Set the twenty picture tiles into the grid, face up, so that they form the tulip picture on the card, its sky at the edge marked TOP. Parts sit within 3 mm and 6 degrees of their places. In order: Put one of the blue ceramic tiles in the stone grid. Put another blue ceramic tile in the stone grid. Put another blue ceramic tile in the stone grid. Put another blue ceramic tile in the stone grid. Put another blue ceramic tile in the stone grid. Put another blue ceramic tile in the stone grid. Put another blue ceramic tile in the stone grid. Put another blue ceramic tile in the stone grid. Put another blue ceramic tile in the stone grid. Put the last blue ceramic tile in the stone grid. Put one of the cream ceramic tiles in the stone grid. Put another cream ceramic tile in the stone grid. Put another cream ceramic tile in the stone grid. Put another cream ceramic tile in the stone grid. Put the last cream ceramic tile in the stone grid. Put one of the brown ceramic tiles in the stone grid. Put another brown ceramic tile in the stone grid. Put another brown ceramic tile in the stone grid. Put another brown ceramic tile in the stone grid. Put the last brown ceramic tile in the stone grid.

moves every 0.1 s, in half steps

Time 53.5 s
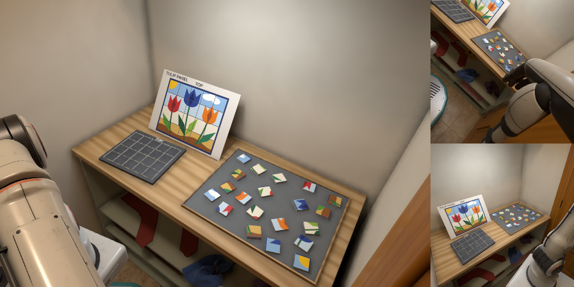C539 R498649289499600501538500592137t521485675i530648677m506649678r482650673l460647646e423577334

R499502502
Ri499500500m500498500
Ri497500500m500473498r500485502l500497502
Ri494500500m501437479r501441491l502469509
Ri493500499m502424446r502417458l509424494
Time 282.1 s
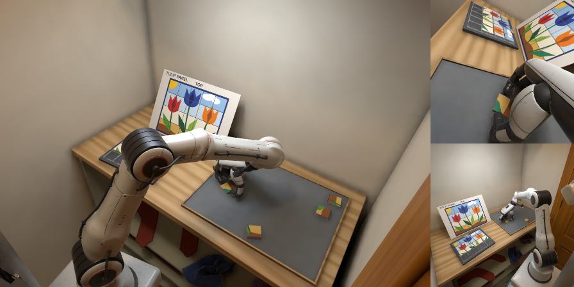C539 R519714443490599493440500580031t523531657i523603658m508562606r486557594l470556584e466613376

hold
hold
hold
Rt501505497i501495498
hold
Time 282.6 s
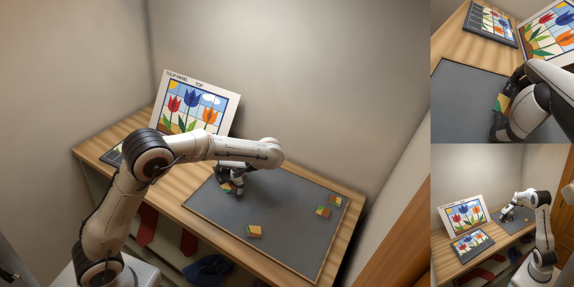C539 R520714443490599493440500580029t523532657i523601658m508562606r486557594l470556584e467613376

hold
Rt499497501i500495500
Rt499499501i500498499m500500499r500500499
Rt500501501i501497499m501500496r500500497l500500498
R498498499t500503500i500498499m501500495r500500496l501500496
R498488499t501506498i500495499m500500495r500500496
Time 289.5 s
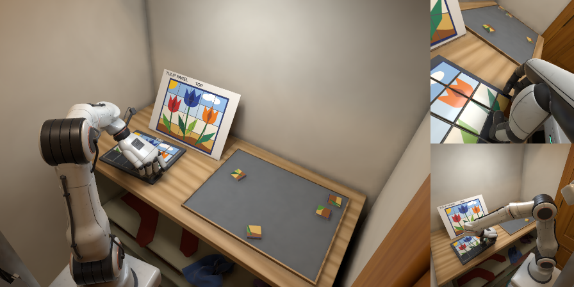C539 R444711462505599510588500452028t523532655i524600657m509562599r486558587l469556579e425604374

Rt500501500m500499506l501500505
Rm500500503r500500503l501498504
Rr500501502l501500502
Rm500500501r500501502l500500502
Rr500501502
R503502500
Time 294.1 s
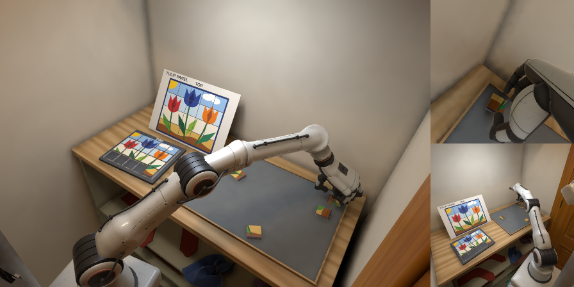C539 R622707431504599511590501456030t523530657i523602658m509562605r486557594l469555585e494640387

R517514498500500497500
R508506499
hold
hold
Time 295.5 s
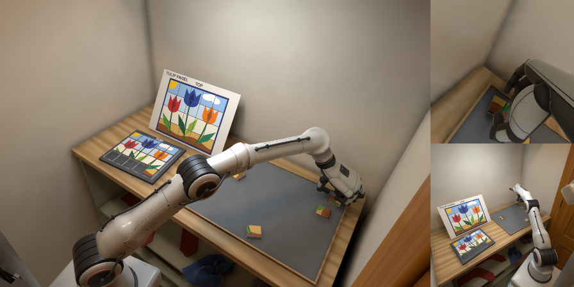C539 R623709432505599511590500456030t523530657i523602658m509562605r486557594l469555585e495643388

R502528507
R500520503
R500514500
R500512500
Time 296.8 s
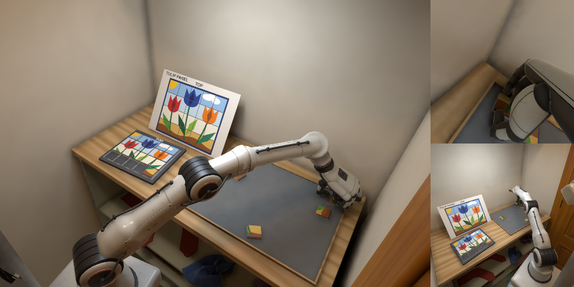C539 R624714433505599511590500456024t523534656i524597657m509562605r486557594l469555585e496645389

Rt500503500i501496498m500499495r500500496l501501496
Rt501507497i501492498r500500496
R497496500m500500495r500500496l501501496
R497488500m500500495r500500496l501501496
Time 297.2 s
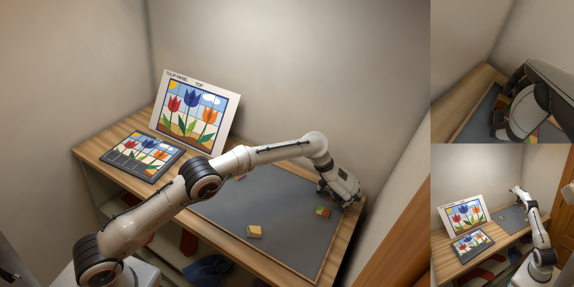C539 R624713433505599511590500456024t523534655i524596657m509561599r486557588l470557580e496645389

R492478501r500501496
R477472502500496500500m500500496r500501496l500501497
R458468507500490500500m500500496r500501496l500501497
R439468511500486500500
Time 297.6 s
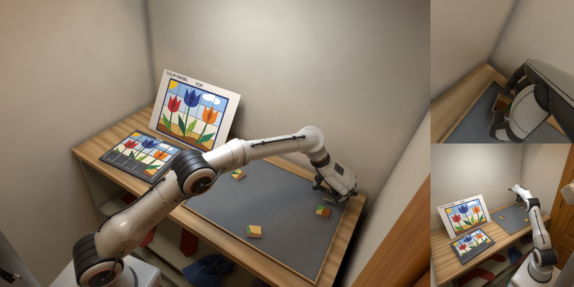C539 R617707434505599511592500460024t523534655i524596657m509561593r486558583l470558576e492638387

R420476515500482500500m500501496r499501497l500501497
R404486516500478500500
R395494517500478500500m500502498r499502498l500501498
R392498517500476503500m500502498
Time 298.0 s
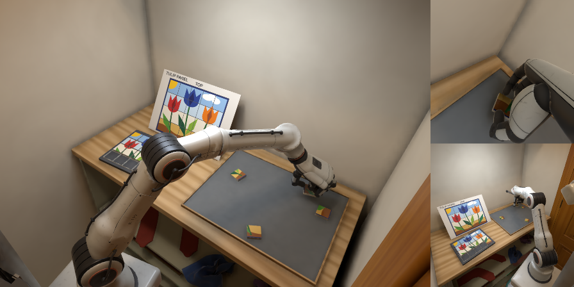C539 R596705438504599512597499476025t523534655i524596657m509563590r486559581l469559573e476620382

R391500519500476503500
R394500519500476503500r500502499l500500499
R393502520500476503500
R394502519500476503500
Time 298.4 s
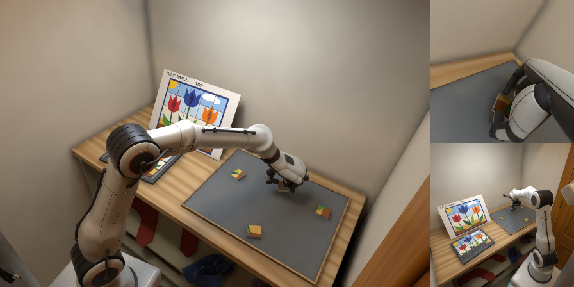C539 R572704442502599512600498494025t523534655i524596657m509564589r486561580l469560572e459609375

R394502519499476504500
R393500520499476504500
R394502521500476503500
R395502520500476503500
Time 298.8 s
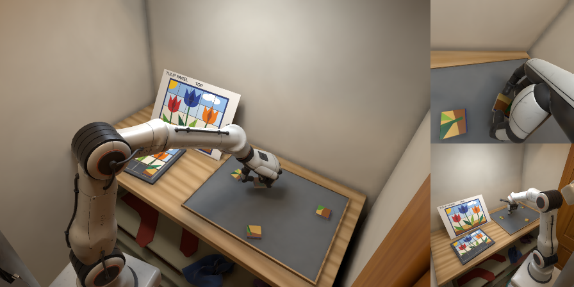C539 R548704446500599512599498512025t523534655i524596657m509564589r486561580l469559572e445604368

R394502519500474503500
R394500521499474504500
R394502521499476504500
R394502521500476503500
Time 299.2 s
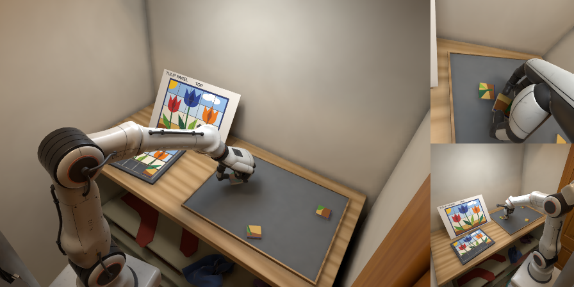C539 R525704450498599511595498531025t523534655i524596657m509564589r486561580l469559572e433601359

R395502520500474503500
R394500521501474506500
R391500522501476506500
R394502521500476503500
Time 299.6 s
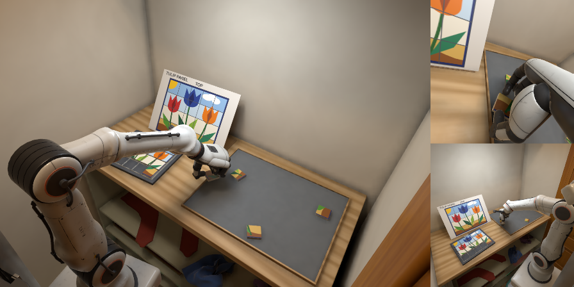C539 R501704454496599511588499547025t523534655i524596657m509564589r486561580l469559572e425601349

R393502523500474503500
R393500523499474504500
R393500523499474504500
R393502523499474504500
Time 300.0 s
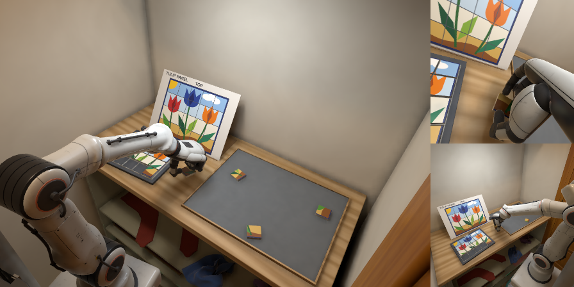C539 R477704458494599509577499563025t523534655i524596657m509564589r486561580l469559572e422603340

R393502523501476506500
R393500523502476504500
R394500521500474503500t499507498i501492496
R391502522499474504500
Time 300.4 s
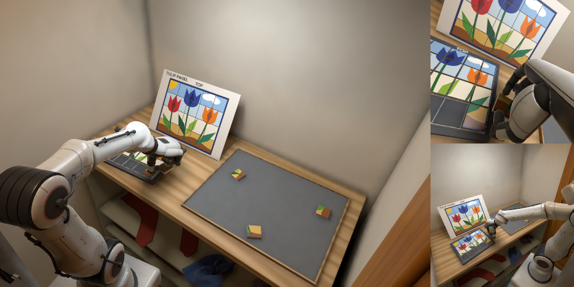C539 R454704463493599508564499577025t523533655i524596657m509564589r486561580l469559572e424604334

R394502521499476504500
R404502522499478504500
R417504519501480506500
R436510515501484506500
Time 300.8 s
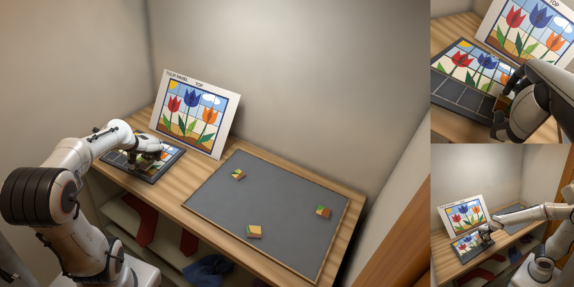C539 R434705466491599506552499586026t522533656i524595656m509564589r486561580l469559572e428603335

R454514511500490503500
R472514508500494503500
R488510505
hold
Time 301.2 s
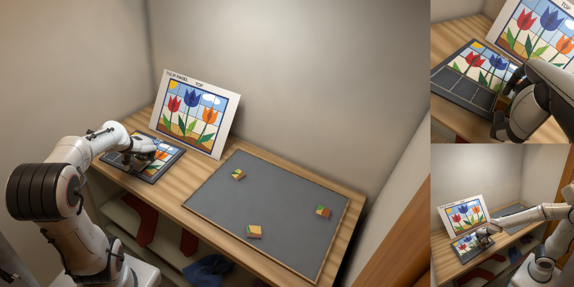C539 R429708467490599506548500588026t522533656i524595656m509564589r486561580l469559572e429603337

hold
hold
hold
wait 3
R504506501
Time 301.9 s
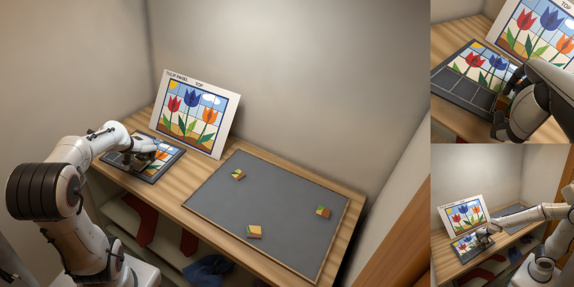C539 R429708467489599506548500588026t522533656i524595656m509564589r486561580l469559572e429603338

R509512502500498500500
R506514502
R502512501
R501510498
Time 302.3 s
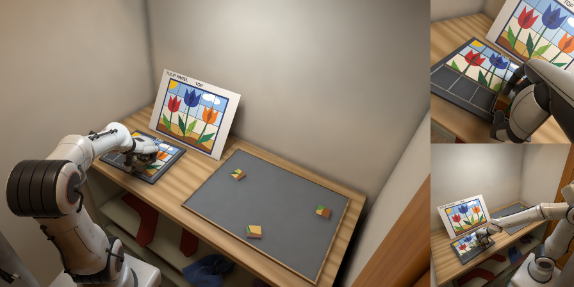C539 R430710468489599506548500588026t522533656i524595656m509564589r486561580l469559572e429602339

R501508498
R500506500
Rt501507498i501493497
R501502498498500499500
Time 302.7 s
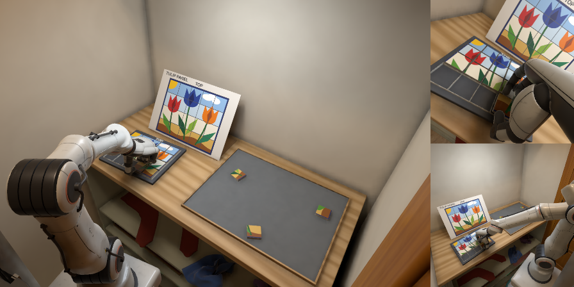C539 R430711468489599506548500588026t522533656i524595656m509564589r486561580l469559572e429602340

hold
hold
Rt501505498i501495498
Rt500502499i500498499
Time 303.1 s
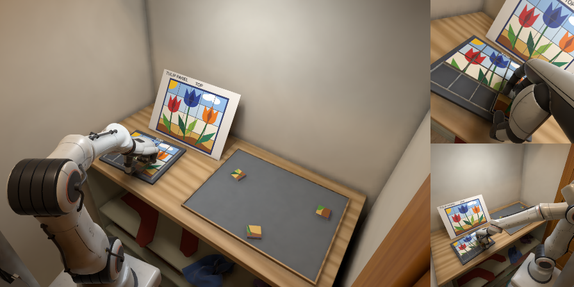C539 R430711468490599505548500588026t523533655i524595656m509564589r486561580l469559572e429602340

Rt500499500i500501500
Ri500502500
Rt500497500i500503500
R500502500t500499500i500504500m500499505r500499502l500499502
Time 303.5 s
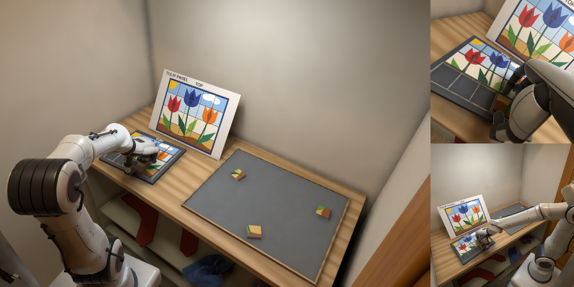C539 R430711468490599505548500588028t523532655i524597656m509564589r486561580l469559572e429602340

Ri499503500m500499508r500499505l501497507
Rt500502499m500499508r500498505l501498505
Rm500500509r500497509l501498508
Rm500499508r500498507l501499506
